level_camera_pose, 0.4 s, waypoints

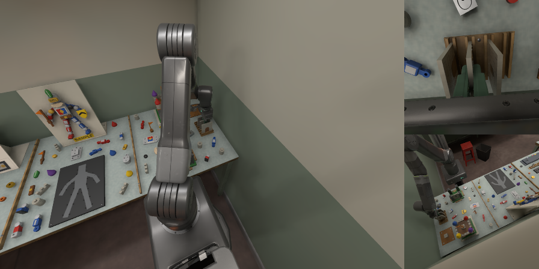R 18 676 650, 0 100 0, -39 0 92, 5. Base. Camera 744, 0 77 63, 100 0 0
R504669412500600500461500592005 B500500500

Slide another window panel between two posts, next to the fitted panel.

R503644410500600500455500589000
